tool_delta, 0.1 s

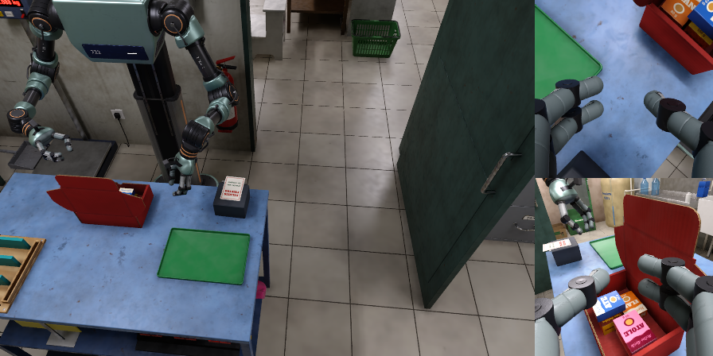R -740 986 961, 82 16 -55, -55 1 -83, 24, tips 0 -21 146, 12 20 147, -12 20 147. L -345 1065 860, -43 88 -22, -55 -6 84, 34, tips 0 26 146, 12 -25 147, -12 -25 147. Base. Camera 1248, -1 77 64, 100 2 0

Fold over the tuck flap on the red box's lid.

R511535499517506497499i500501500m500501500 L523504499491516507495t500497500i500504500m500503500 B500500500
